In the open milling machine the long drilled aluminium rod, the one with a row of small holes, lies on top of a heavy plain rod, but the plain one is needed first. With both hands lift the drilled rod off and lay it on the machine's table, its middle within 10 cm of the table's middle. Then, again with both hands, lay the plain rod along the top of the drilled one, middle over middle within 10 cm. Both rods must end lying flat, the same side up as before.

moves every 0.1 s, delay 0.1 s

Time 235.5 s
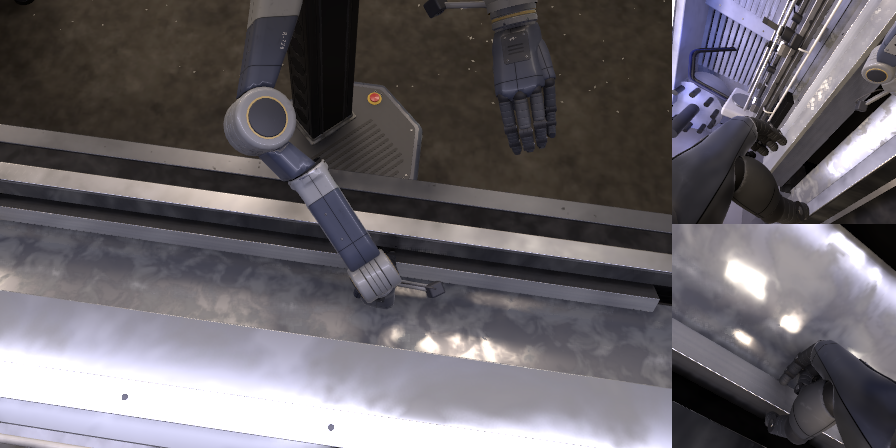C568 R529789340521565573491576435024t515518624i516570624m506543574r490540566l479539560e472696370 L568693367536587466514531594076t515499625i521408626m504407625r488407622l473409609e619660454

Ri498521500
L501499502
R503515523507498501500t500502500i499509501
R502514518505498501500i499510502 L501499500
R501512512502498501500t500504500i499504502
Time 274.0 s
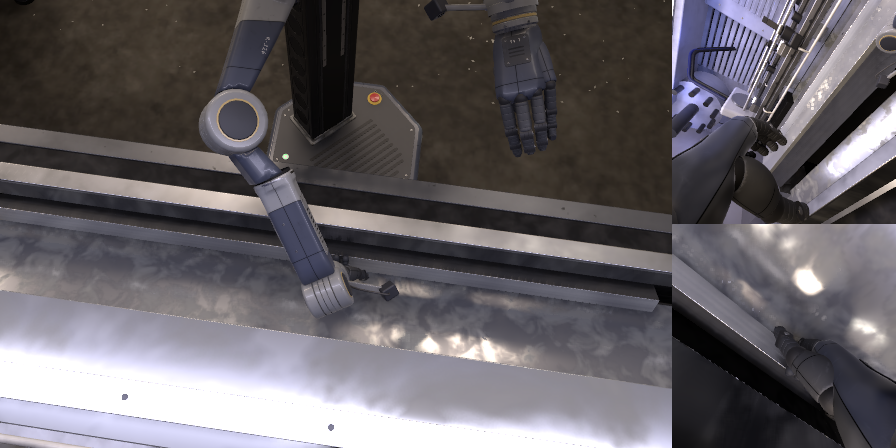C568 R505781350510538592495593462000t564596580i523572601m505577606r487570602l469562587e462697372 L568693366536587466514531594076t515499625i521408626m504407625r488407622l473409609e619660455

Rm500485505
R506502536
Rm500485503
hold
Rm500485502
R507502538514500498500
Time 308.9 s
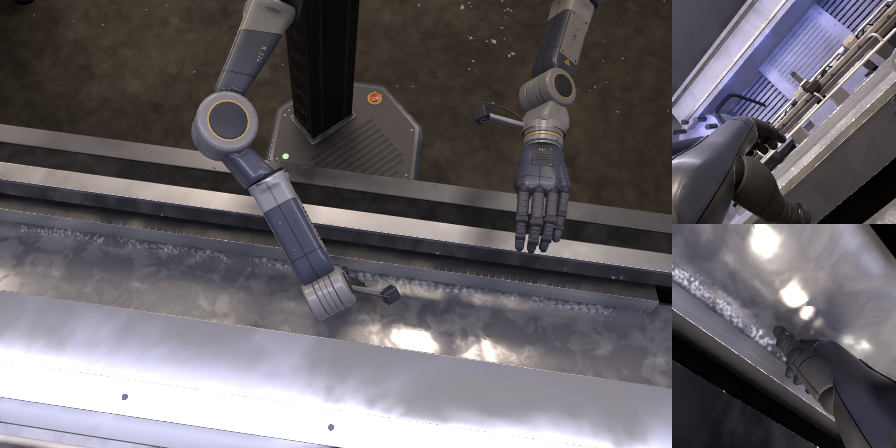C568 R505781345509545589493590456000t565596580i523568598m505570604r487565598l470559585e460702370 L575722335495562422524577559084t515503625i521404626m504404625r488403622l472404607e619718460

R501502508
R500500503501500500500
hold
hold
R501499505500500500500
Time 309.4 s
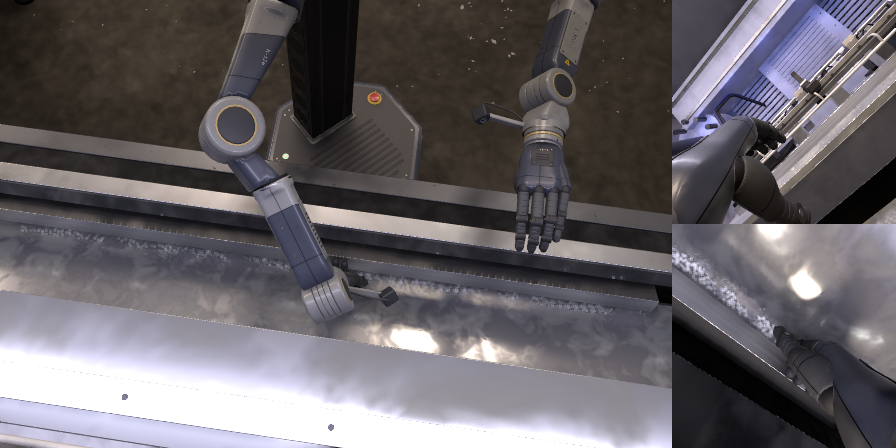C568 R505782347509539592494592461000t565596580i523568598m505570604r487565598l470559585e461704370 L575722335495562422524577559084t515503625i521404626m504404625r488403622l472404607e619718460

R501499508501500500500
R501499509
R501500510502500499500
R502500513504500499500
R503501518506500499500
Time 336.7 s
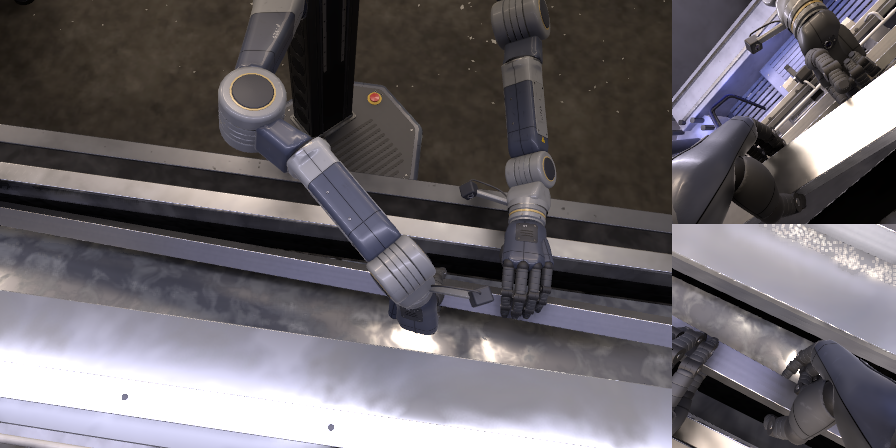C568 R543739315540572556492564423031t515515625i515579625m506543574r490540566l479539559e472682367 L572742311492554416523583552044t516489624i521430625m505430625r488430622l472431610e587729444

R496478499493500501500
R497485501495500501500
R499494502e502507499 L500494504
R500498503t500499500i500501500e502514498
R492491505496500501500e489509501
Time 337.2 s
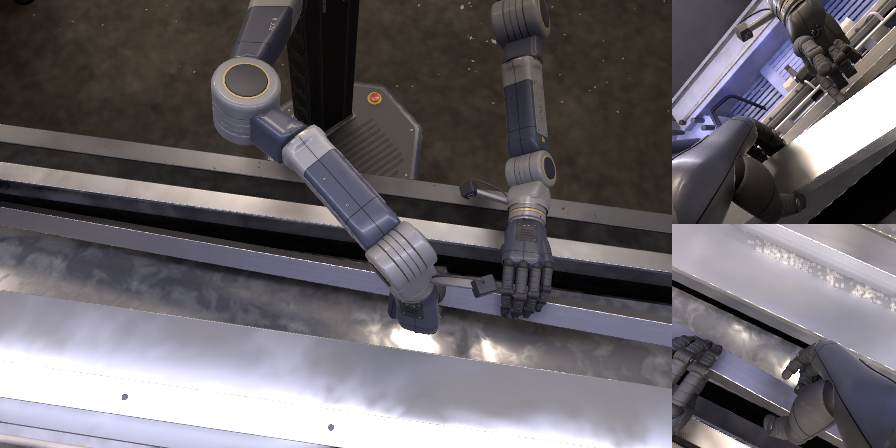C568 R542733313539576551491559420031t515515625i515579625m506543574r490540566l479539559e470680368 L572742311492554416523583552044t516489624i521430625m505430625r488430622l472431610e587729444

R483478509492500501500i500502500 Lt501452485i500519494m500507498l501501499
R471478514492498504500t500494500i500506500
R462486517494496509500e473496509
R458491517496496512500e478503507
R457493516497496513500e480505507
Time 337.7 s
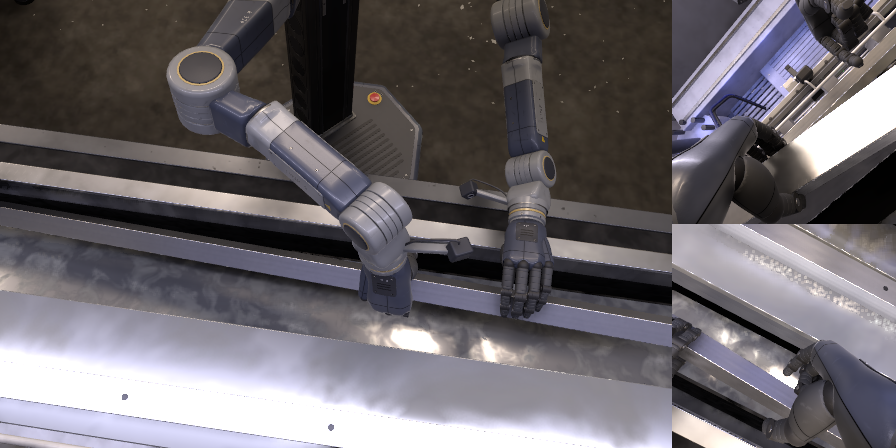C568 R525726319527586543489547412040t515509625i515585626m506543574r490540566l479539559e453677372 L572742311492554416523583552044t516489624i522430625m504430625r488430622l473431609e587729444

R457493515497495513500e480505508
R457493516497495512500
R470495513498497509500
R488497507
R499498503500499501500
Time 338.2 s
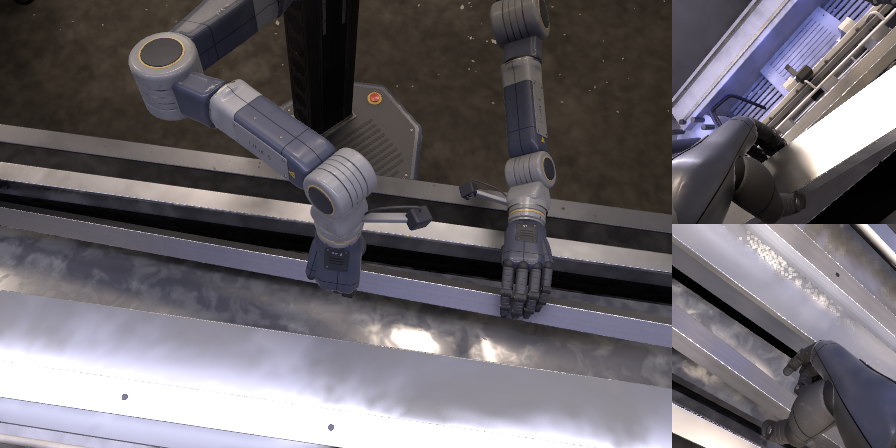C568 R506724324509591540486541410041t515509625i515585625m506543574r490540566l479539559e443677377 L572742311493554416523583552044t516489624i522430625m504430625r488430622l473431609e587729444

R501499502
hold
Rt500498500i501502500m500500502 Ll499502500
Rt500493500i502508500m499501515r500498507l500500502
Rt500486500i504511501m498518538r499505532l501498518
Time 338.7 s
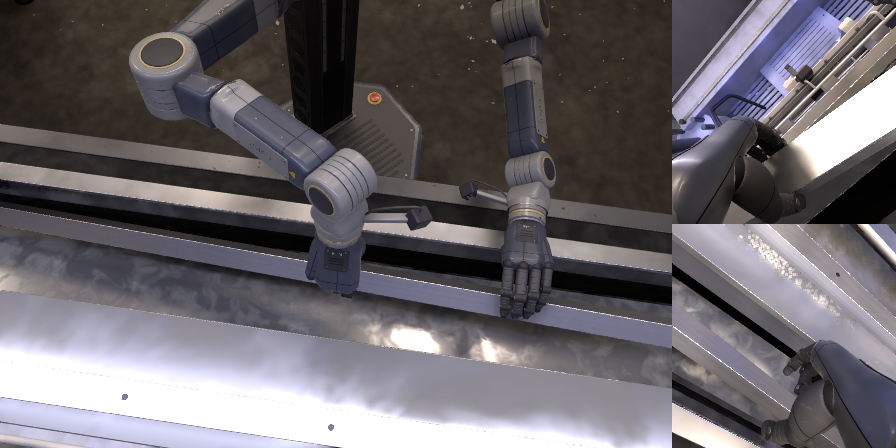C568 R507724324509591540487541410044t515506625i516588626m506543578r490540567l479539560e444677377 L572742311492554416523583552044t516489624i522430625m504430625r488430622l472431609e587729444

Rt500483499i505517499m498550547r497529552l498515542
Rt500486498i504511499m499559535r496564546l494549545
Ri503508498m500540514r496562524l492563526
Rm500520501r501540504l493548504
Rm500509500r502514498l499523494
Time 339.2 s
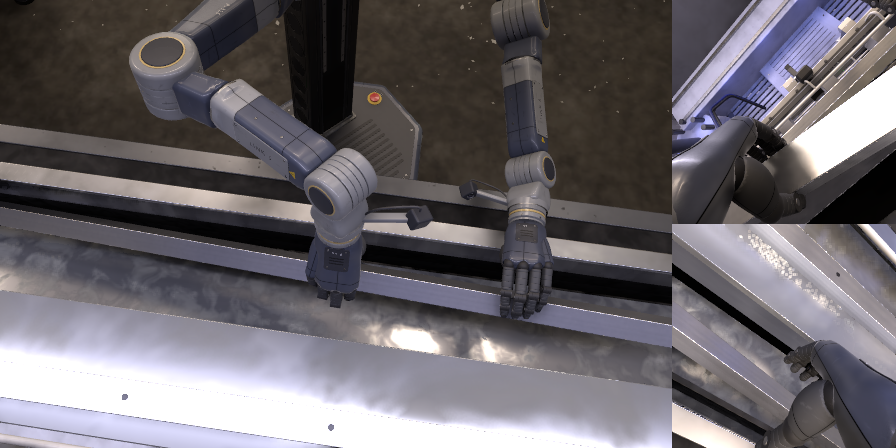C568 R507724324509591540487541410096t515488623i521605624m504600625r486603622l472595607e444677377 L572742311492554416523583552044t516489624i522430625m504430625r488430622l472431609e587729444

Rr502504499l500509495
hold
Rr500501500
hold
hold
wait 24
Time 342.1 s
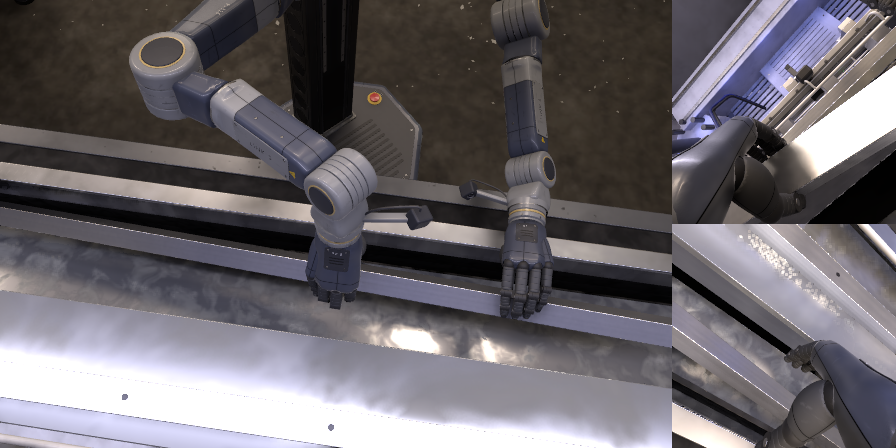C568 R507724324509591540487541410096t515488623i521606624m504606626r488607622l472602604e444677377 L572742311492554416523583552044t515489624i522430625m504430625r488430622l473431609e587729444

hold
hold
hold
hold
Lt500452484m500506498r501505499l501503500
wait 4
R489501504t500511501i500490501m500494499r500494500l500494503
R477504506t500517501i500484501m500488499r500488500l500489505
R468507508t500516501i500485501m500489500r500488500l500489505
R462508509501500499500t500513500i500488500m500487500r500488500l500488502
R457510510t500507500i500494500m500487500r500488500l500495501e475508519
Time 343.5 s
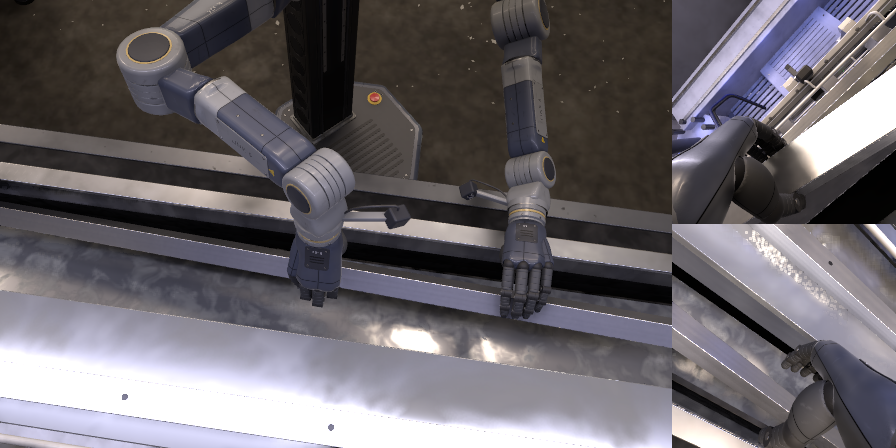C568 R496727325509591540487541410073t515504624i521590625m504595625r488595622l472590609e434680383 L572742311493554416523583552044t515489624i522430625m504430625r488430622l473431609e587729444

R454511510501500500500t500507500i500495500m500488500r500488500l500496500e475506522
R452511510501500500500i500496500m500495500r500495500l500499500
R452511510501500500500t500504500i500498500m499500500r500496500
R452511510501500500500t501515499i500492500m500498500
R452511510501501500500t501504500i500497500m500498500
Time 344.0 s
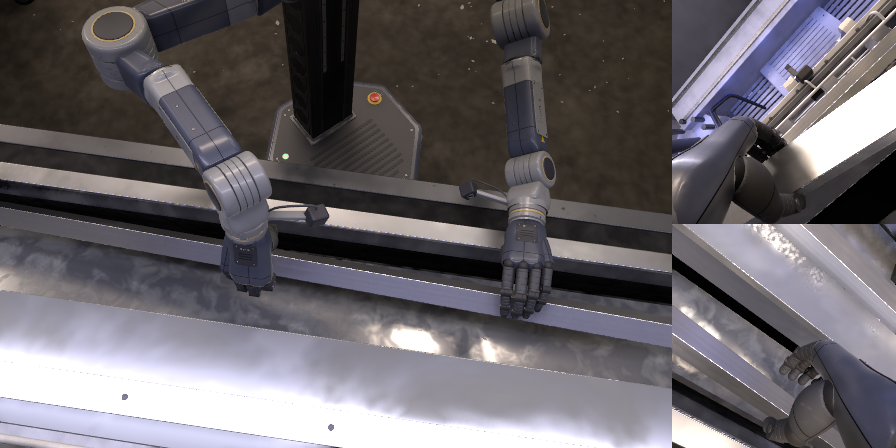C568 R470734330510590542487543411055t515513624i521583625m504584625r488583622l473584609e420686397 L572742311492554416523583552044t515489624i522430625m504430625r488430622l473431609e587729444

R451511510501501500500t500497500i500499500e485508522
R452512510501500500500i500503500e488506520
R452512510501500500500e490508517
R452511510501500500500e491508518
R452510511501499501500e493504515
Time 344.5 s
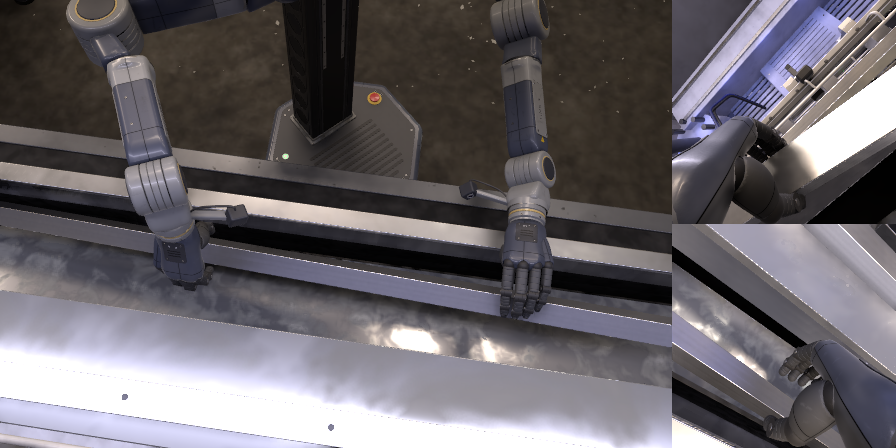C568 R442741334511589544487546412054t515513624i521581625m504582625r488582622l473584609e412690410 L572742311492554416523583552044t515489624i522430625m504430625r488430622l473431609e587729444

R452511512502499502500
R453511512502498502500
R453510512502498503500
R453510512502498503500
R453510513503498503500e500503500
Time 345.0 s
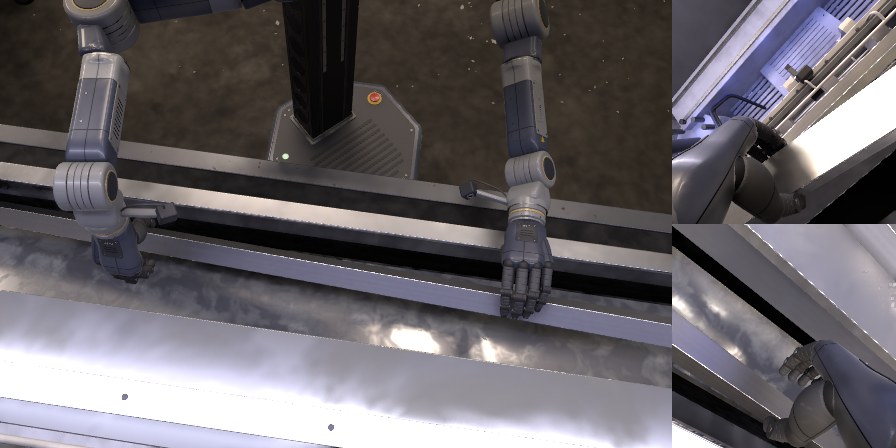C568 R415748339506587548488549414054t515512624i521581625m504582625r488582622l473584609e410693416 L572742311493554416523583552044t515489624i522430625m504430625r488430622l473431609e587729444

R453511513503498503500e501502499
R453510512502498503500e502502497
R453510512502498503500e503502492 Lt501452485l499502500e498499498
R454510512502498503500e504503488
R457509511502498503500e506504485
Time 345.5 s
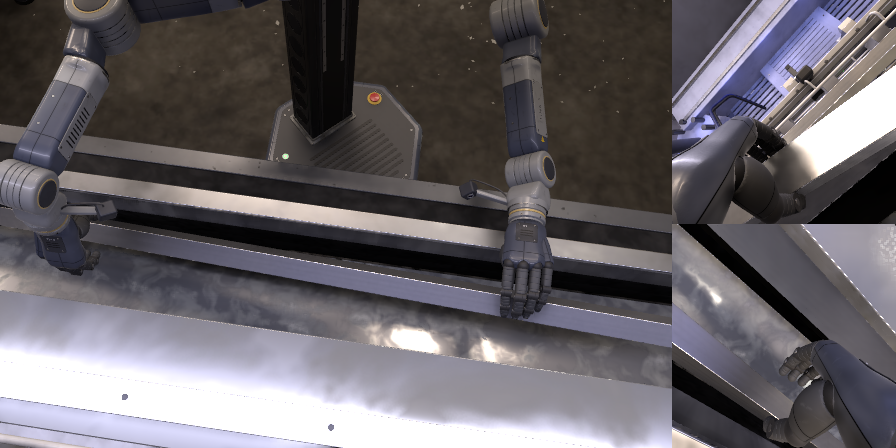C568 R388755345501585553489553416054t515512624i521581625m504582625r488582622l473584609e411694414 L572742311493554416523583552044t515489624i522430625m504430625r488430622l472431609e587729444

R462508510502498503500e508502483
R475505508501498502500
R487502506
hold
hold
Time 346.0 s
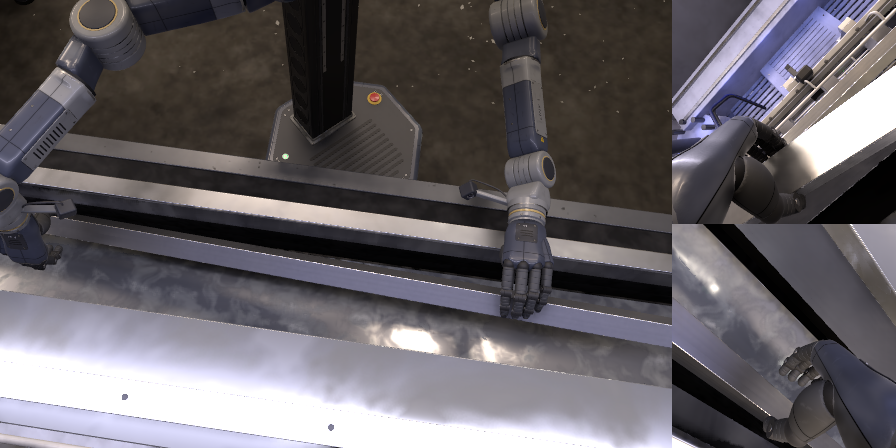C568 R373758348497583555489555417054t515512624i521581625m504582625r488582622l473584609e413695409 L572742311493554416523583552044t515489624i522430625m504430625r488430622l472431609e587729444

R500498502
hold
hold
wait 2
R501499503
R501499502
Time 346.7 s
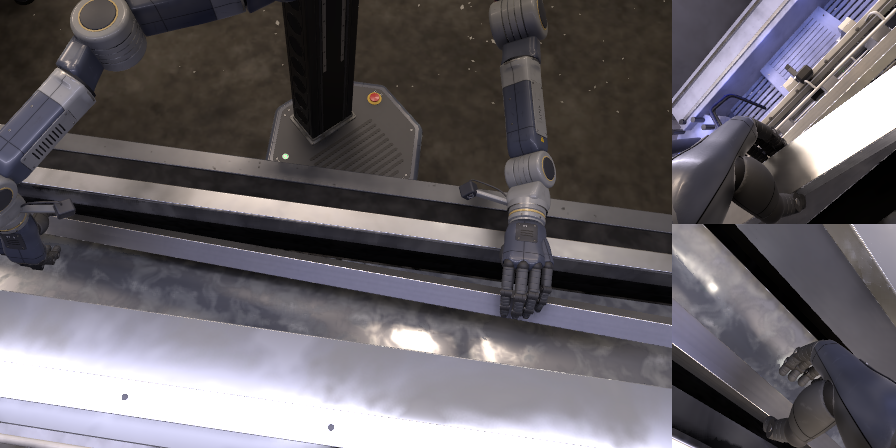C568 R373758348496583555489555417054t515512624i521581625m504582625r488582622l473584609e413695409 L572742311493554416523583552044t515489624i522430625m504430625r488430622l472431609e587729444

hold
hold
hold
R502502506499500500500
R503507509498500500500
R504512511
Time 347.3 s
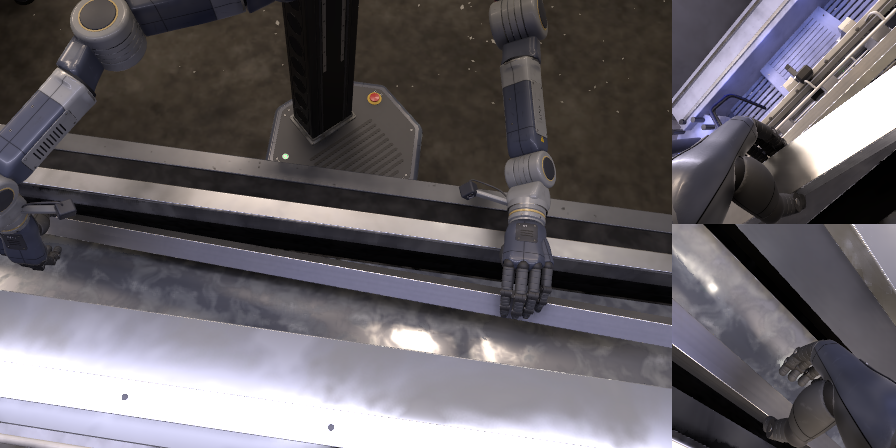C568 R374760348496584555489554417054t515512624i521581625m504582625r488582622l473584609e412696412 L572742311493554416523583552044t515489624i522430625m504430625r488430622l472431609e587729444

R505515513
R505516513 Li498518495m500506499r500505499l501502499
R505515512
R504512510
R503509509t500505500i500496500m500496500r500496500l500497500
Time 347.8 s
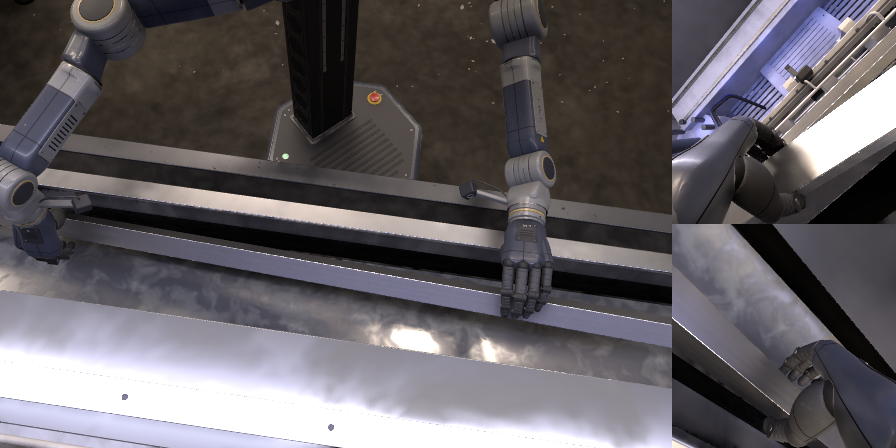C568 R376768354496584554489553416054t515512624i521581625m504582625r488582622l473584609e410701419 L572742311492554416523583552044t515489624i520430625m504429626r488430622l473431609e587729444

R502505507t500506500i500495500m500495500r500495500l500496500
R501502505i500495500m500495500r500495500
R501500503t500504500i500495500m500495500r500495500l500496500
Rt500503500i500495500m500495500r500495500l500496500
Rt500503500i500495500m500495500r500495500
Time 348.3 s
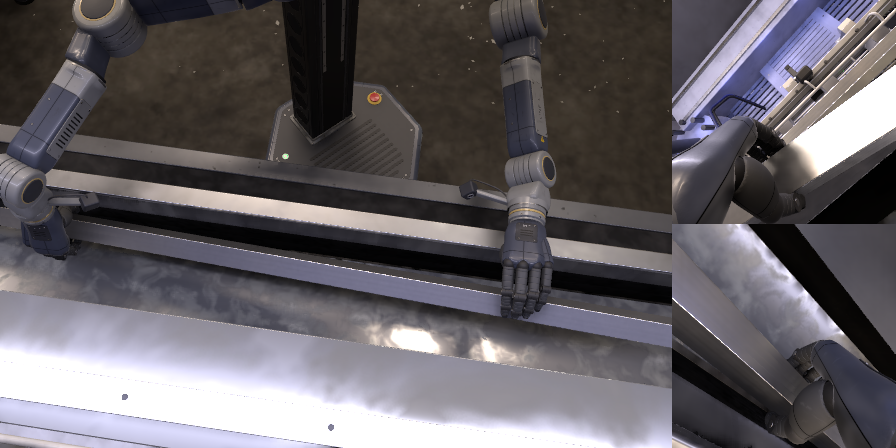C568 R377771355496584554489553416042t515518624i521575625m504575625r488575622l473579609e409702421 L572742311492554416523583551044t515489624i520430625m504429626r488430622l473431609e587729444

Rt500503500i500495500m500495500r500495500l500496500
Rt500504500i500495500m500495500r500495500l500496500
Rt500504500i500495500m500495500r500495500l500496500
Rt500501500i500499500m499500500r500495500l500494500
Rt501516497i500492498m500497499r500498499l500493500
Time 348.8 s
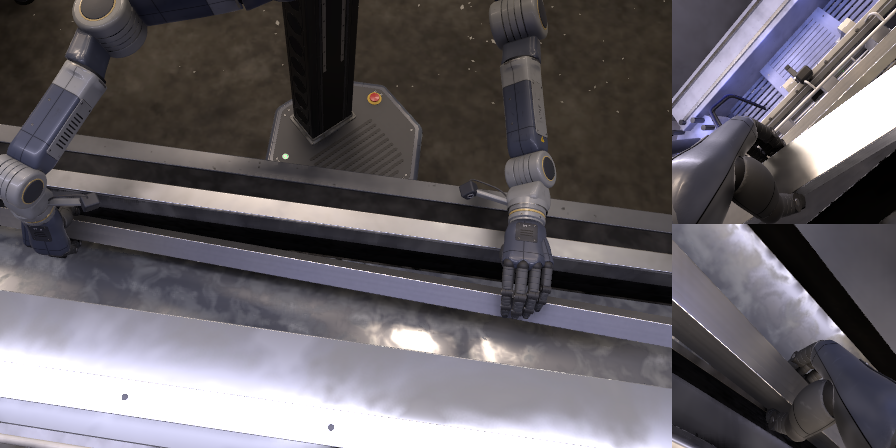C568 R377771355496584554489553416033t515521624i521569626m504569626r488568622l472572609e409702421 L572742311492554416523583551044t515489624i520430625m504429626r488430622l473431609e587729444

Rt503531490i499484495m500493497r500496499 Ll499502500
Rt505541483i499478492m501489495r500494498
Rl500497499
Rt504540483i499477492m501487496
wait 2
R500497503
R500496503 L501496504
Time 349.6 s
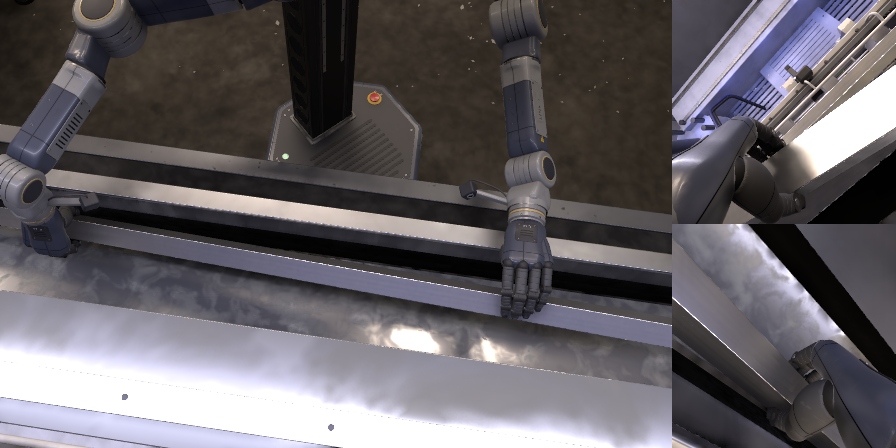C568 R377771355496584554490554416030t515524624i521568625m504569625r487568622l472567609e409702421 L572742311492554416523583551044t515489624i520430625m504429626r488430622l472431609e587729444

R500494503 L501497504
R500492503 L501498503
R500491503 L501499503
R500490503500501502500
R499489502
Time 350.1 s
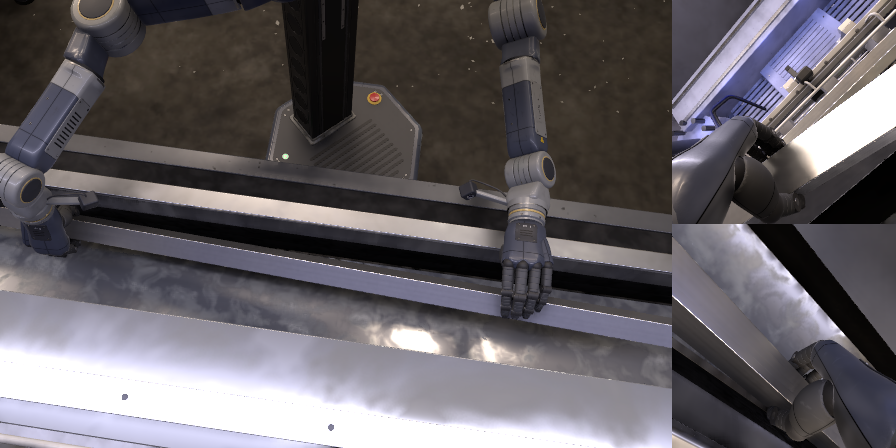C568 R377770355496584554490554416030t515525624i521570626m505570626r487569622l472568609e409702421 L572742310492554416523583551044t515488624i520430626m504429626r488430622l472431609e587729444

R499487502
R499485501 L502499504500499501500
R499485499500500502500 L502498504
R498485498 L501497504500499501500
R498485497e502489491 L501496504500499501500
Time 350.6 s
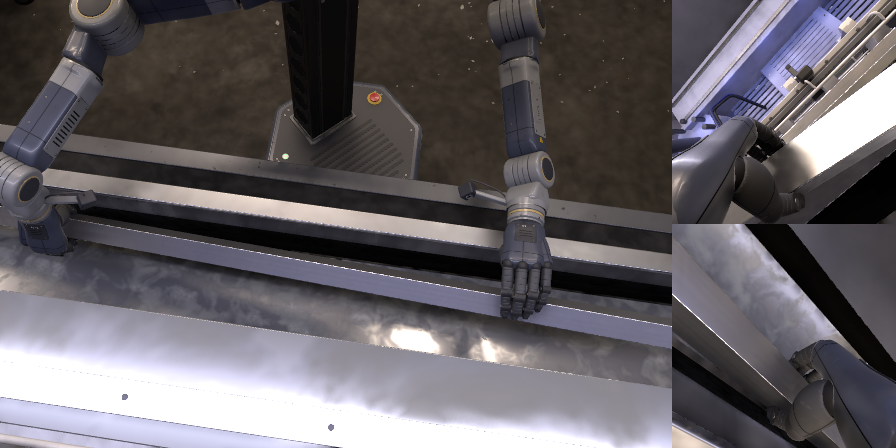C568 R376768355495584554490554416030t515525624i521570626m505570626r487569622l472568609e409701420 L571742311493554416522583552044t515488624i520429626m504429626r488429622l472430609e586729444

R499480495499500502500e502491491 L502496504500499501500
R500479495e502493490 L502495503500499502500
R500482495500500502500e503491488 L503495503i501520494m501508497r500506498l500503500
R500484496500500502500 L502495504500499501500
R500482494500500502500 L502494504500499501500
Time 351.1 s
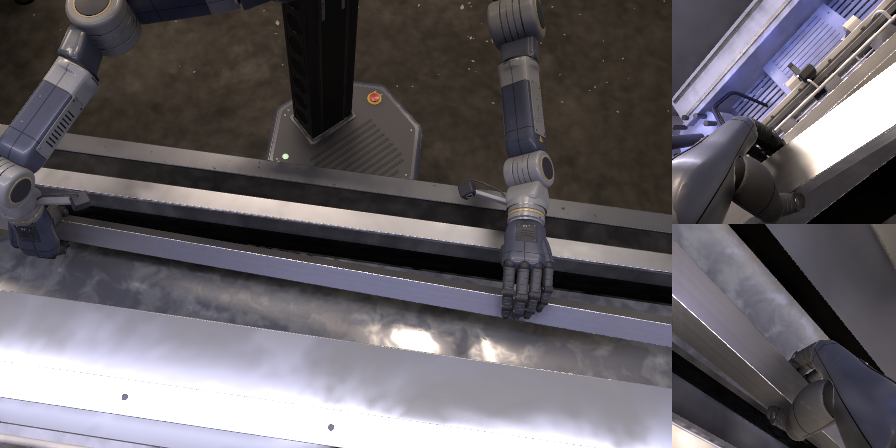C568 R375762351493584554490553416030t515525624i521570626m505570626r487569622l472568609e410697418 L572741310493555417519583553044t515488624i521429626m505429626r488429622l472430609e586730444

R500481495500500502500 L502494504499499501500
R500481495499500503500 L502493504499499501500
R501481495499500503500 L502493504499499501500
R502480495499500502500 L503491504499499502500
R501478495498500503500 L503490504498499502500
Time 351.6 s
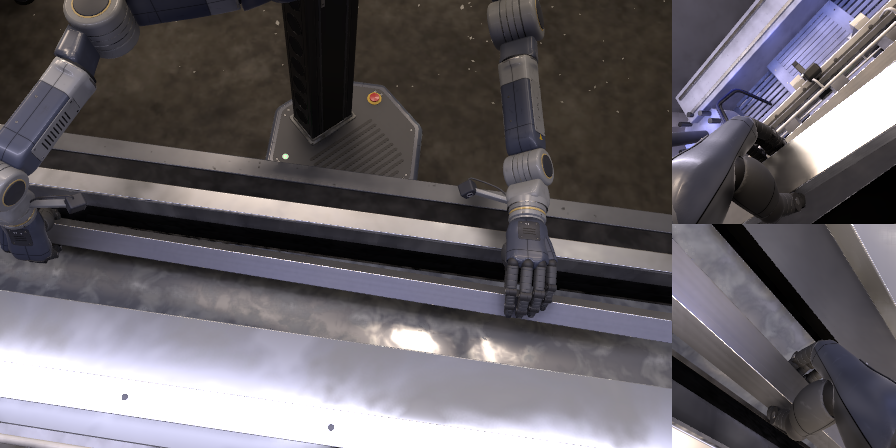C568 R375755348490584554490553416030t515525624i521570626m505570626r487569622l472568609e410693414 L573739311493554416516584552044t515488624i522429626m505429625r488429622l472430609e586731445

R501476495497500503500 L503488505497499501500
R501476496497500503500 L503488505497499501500
R501477497 L503488505497500502500
R501478497497501502500 L502489505497500502500
R502482498497501502500 L502491504t500453485m500507498r500505499l501504499
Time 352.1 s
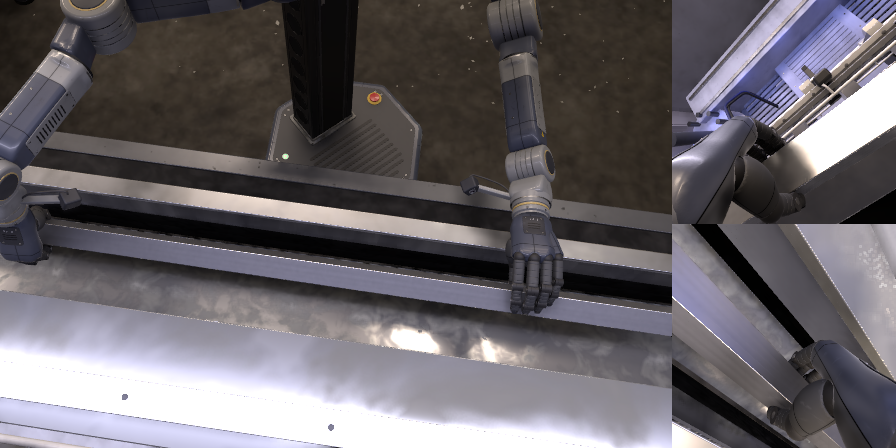C568 R375746344486586549489548413030t515525624i521569626m505570626r487569622l472568609e410690414 L574734311492549413513587548044t515488624i522429626m505429625r488429622l472430609e586732446

R501486500e501494497 L502493504e499497497
R501489501499501501500e502494494 L501494504499500500500
Re502496494
hold
hold
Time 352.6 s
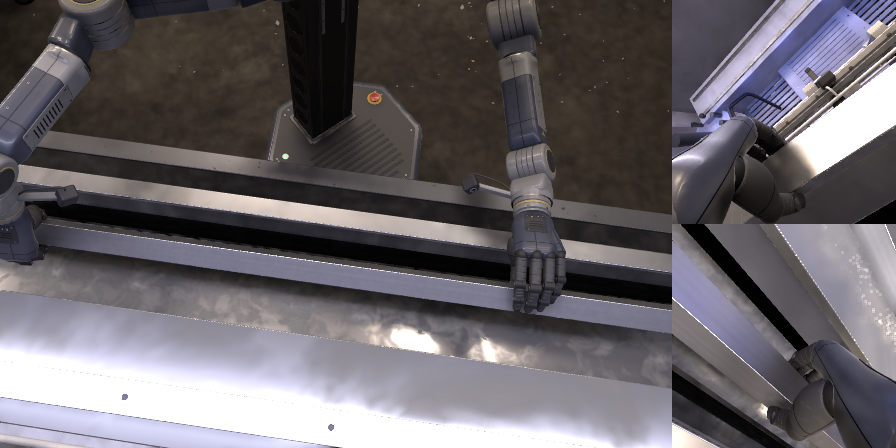C568 R375745343486586548489547412030t515525624i521569626m505570626r487569622l472568609e410688415 L574733311492548413512587547044t515488624i522429626m505429626r487429622l473431609e586732446

hold
hold
R502491502 L502496504
hold
hold
L502497504
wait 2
R502488502499501502500 L502494504499500500500
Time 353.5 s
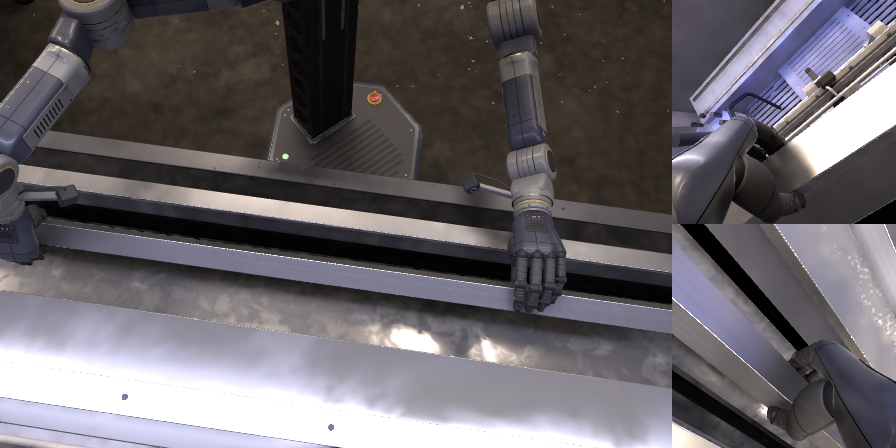C568 R375744343486586548489547412030t515525624i521569626m505570626r487569622l472568609e410688415 L574733311492548413512587547044t515488624i522429626m505429626r487429622l473431609e586731446

R503483502498501502500 L503491504497500501500
R503476501496501503500 L504487505496499502500
R504471500494501503500 L505484506495499502500
R504466499493500503500 L505481507493500502500
R505464498493500503500 L506480507493500502500
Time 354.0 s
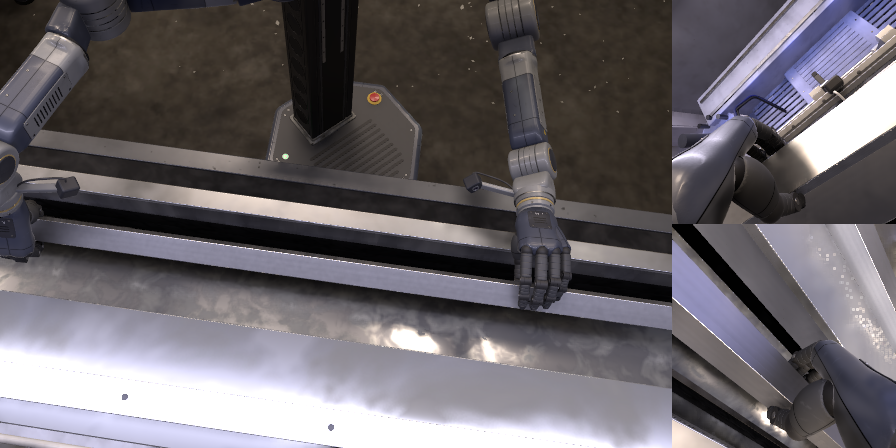C568 R376736342483589542488541410030t515525624i521569626m505570626r487569622l472568609e409685420 L575728311492542410510590542044t515488624i522429626m505429626r487429622l473431609e585733446

R505465497493500503500e500502499 L506480507493499502500
R505467497493500503500e500520497 L506480507492499502500e496502498
R504472498493500503500e500521495 L505484507493499502500
R504475498493500502500e501515495 L505484508493499502500e497500497
R504475498493500502500e502512495 L505484511493498501500e495503502
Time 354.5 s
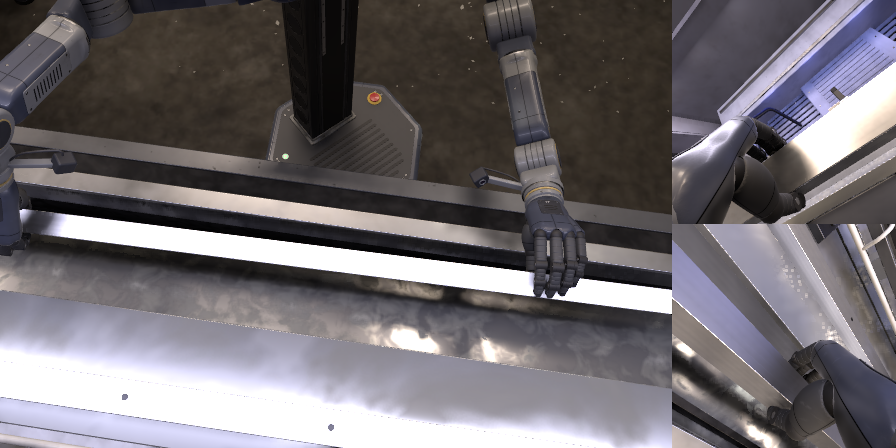C568 R378723339479593530489528405030t515525624i521569626m505570626r487569622l472568609e408692421 L578719313492530405505595530044t515488624i522429626m505429626r487429622l473431609e584735447

R505475498493499502500e502510495 L507484514493498501500e494506504
R505477498493499502500e502508496 L507486516493498501500e495508505
R506479498493499502500e502507496 L507487517493498501500e497504502
R505482497493498501500e502507497 L507488517493497500500e495508506
R505485497494498501500 L506489517494497500500
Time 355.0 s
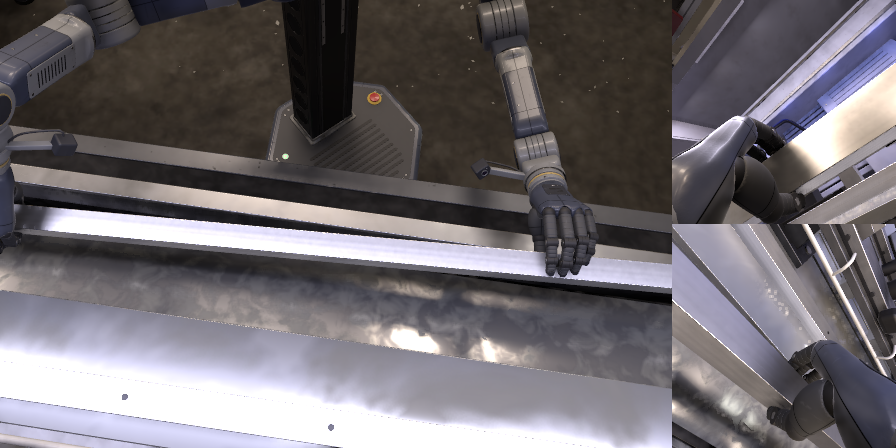C568 R379715337476596517492515401030t516524624i521569626m505569626r487569622l472568609e409698420 L581712319495517402503599517044t515488624i522429626m505429626r487429622l473431609e582740451

R504489497494499500500 L505491517494497500500
R504488496494498500500 L505490518494497500500
R504490496494498500500e503506493 L505492519494497499500
R505491496494498500500e504509491 L505493519495497499500
R505493496495498500500e503506492 L505494518496497500500
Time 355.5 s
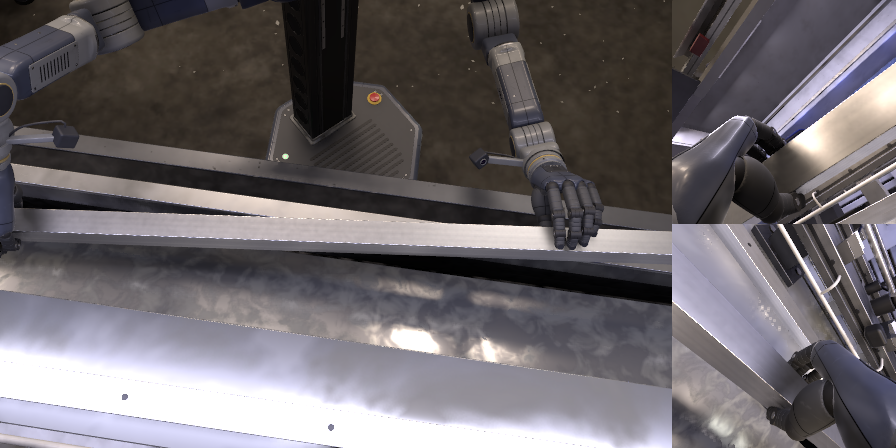C568 R381713333476597505497505400030t516524624i521569626m505569626r487569622l472568609e410703419 L583708328501506400503600506044t515488624i522429626m505429626r487429622l473431609e579746457

R505492497496498500500e503504492 L505495516497498500500
R505493498e504503490 L504496514498498499500
R504495499499500500500e504503491 L504497512
R504497500499499500500e504504491 L503498510499499499500
R503497501e505507494 L503499509r501506499l500503500
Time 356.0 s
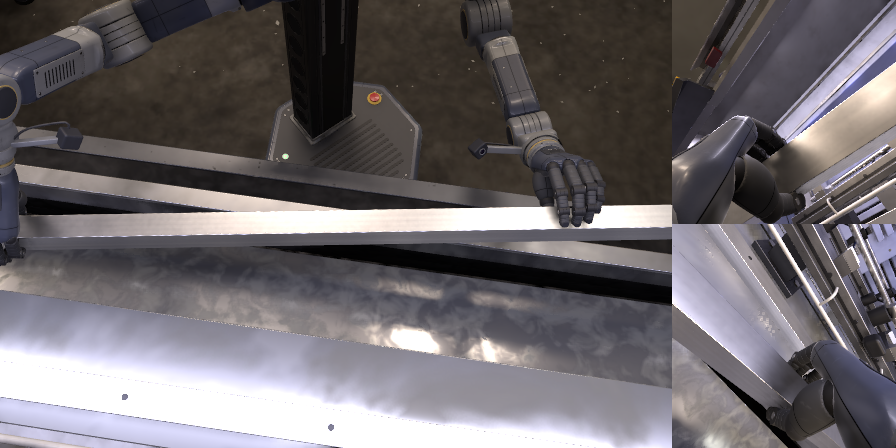C568 R383715330477597501502501400030t516524624i521568625m505569626r487569622l472568609e412707416 L585707334505502400504600502044t515488624i522429626m505429626r487429622l473431609e578750461

R503495501499500500500e504504495 L502497508499499500500
R503495502e504503494 L502497507
R502494502e505504493 L502498506500500499500
R503495502 L502498505
R503495501499501499500
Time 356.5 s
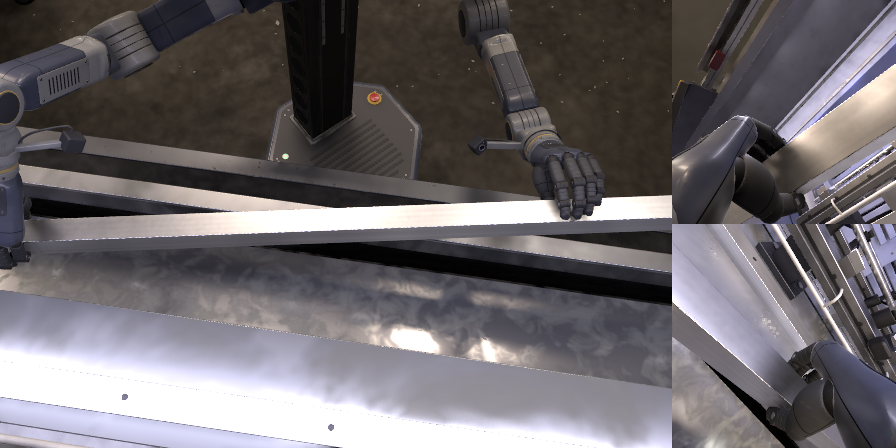C568 R383717329477597500503500400030t516524624i521568625m505569626r487569622l472568609e414711414 L585707336507501400505600502044t515488624i522430626m505429626r488429622l473431609e578751462

R502495501e504502493 L501498503500500499500
R501495502e505503491
R502495503e504502493 L501497504
R502494503e504502493 L501496504
R502494503e504502493 L501496504
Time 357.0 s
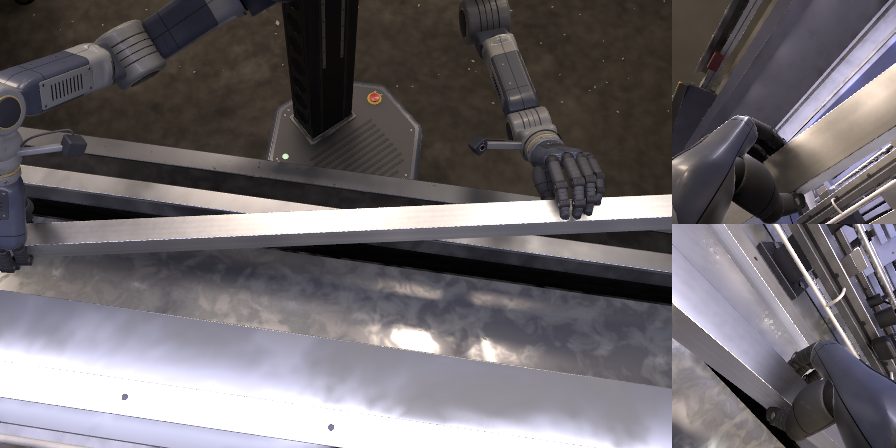C568 R384719329478598499503500400030t516524624i521568625m505569626r487569622l472568609e416714412 L585707336507501400505600502044t515488624i522430626m505429626r488429622l473431609e578751463

Re504501494 L501496503
R502493503 L502495503
hold
L501497504
R501492503
